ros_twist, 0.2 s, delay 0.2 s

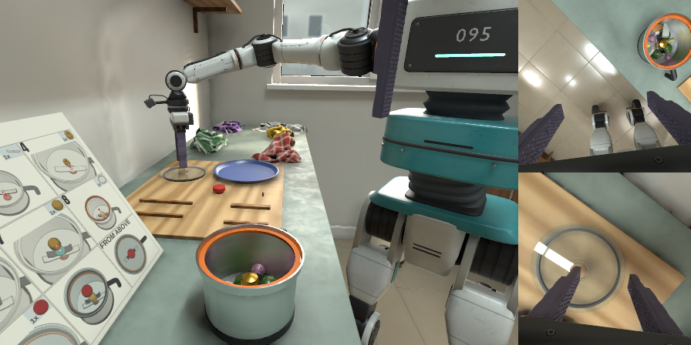R 263 -724 45, 0 -1 -100, -47 -88 1, 73. L 466 45 301, 0 0 -100, 0 -100 0, 128. Base. Camera 786 82 334, -71 -62 -33, -66 75 1

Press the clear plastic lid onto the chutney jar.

right_twist: {linear: {x: -0.002, y: 0.003, z: -0.017}, angular: {x: -0.16, y: -0.35, z: 0.00}}
right_gripper: {position: 0.073}
left_twist: {linear: {x: 0.000, y: 0.000, z: 0.000}, angular: {x: 0.00, y: 0.00, z: 0.00}}
left_gripper: {position: 0.128}
cmd_vel: {linear: {x: 0.000, y: 0.000}, angular: {z: 0.00}}
